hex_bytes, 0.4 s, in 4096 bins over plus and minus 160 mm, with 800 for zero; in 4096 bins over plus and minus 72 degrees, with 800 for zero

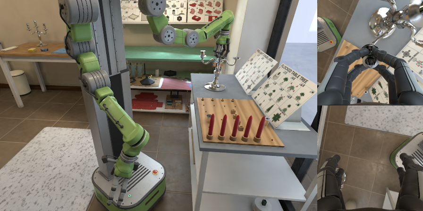R -179 666 512, -38 92 -13, -14 8 99, 126, tips 18 -74 147, 18 74 147, -18 74 147, -18 -74 147. L 435 365 1344, -1 100 5, 90 -1 43, 5, tips 20 10 146, 18 -11 146, -18 -9 145, -18 10 145. Base. Camera 1379, 0 49 87, 100 1 0

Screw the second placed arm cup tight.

8008008008008008000008008008008008008008008008008008008008057FB8018077FE6E3EAD7F984A81180078C8168007B3811800866814800800800
